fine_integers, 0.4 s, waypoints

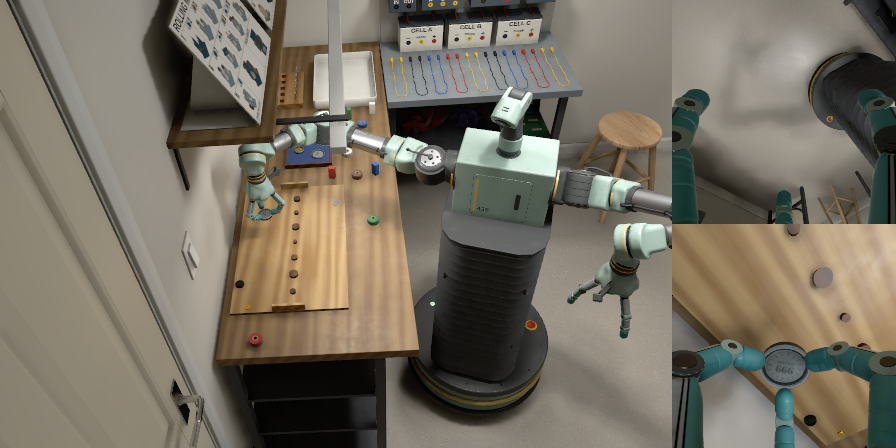R 225 -720 115, -1 1 -100, 73 68 0, 40, tips 0 -27 133, 24 15 133, -24 15 133. L 404 303 213, 0 0 -100, 0 -100 0, 142, tips 0 82 147, 71 -41 147, -71 -41 147. Base. Camera 1453 28 1451, -66 -27 -71, -32 95 -6
22459,-72036,11515,-12419,-28713,-95,3994,0,-2721,13299,2384,1507,13257,-2438,1475,13303,40368,30330,21297,-31395,-17,32,14210,0,8199,14658,7109,-4104,14653,-7109,-4104,14653,0,0,0

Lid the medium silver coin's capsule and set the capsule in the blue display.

22504,-71926,11621,-12412,-28704,-59,2523,0,-2059,12943,1692,1004,12866,-1686,934,12913,40415,30493,21236,-31404,-18,39,14210,0,8202,14656,7109,-4105,14653,-7109,-4104,14653,-3236,-1525,-915
